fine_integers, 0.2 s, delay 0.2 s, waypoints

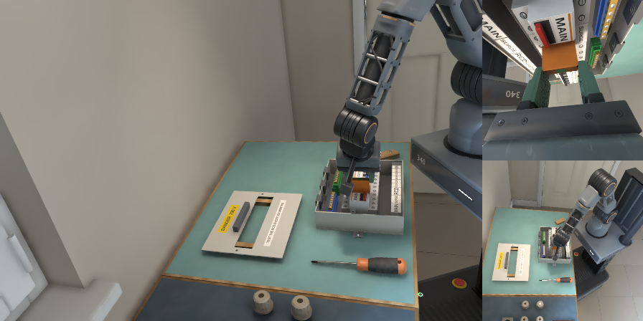R 356 -32 123, -21 -38 -90, 87 -50 0, 43. Base. Camera 739 797 703, -10 -87 -49, -97 20 -16
35577,-3161,12299,24769,14384,-5630,4259,0,0,0

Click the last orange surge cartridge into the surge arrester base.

35606,-3069,11597,24821,14312,-5607,3259,1,0,0
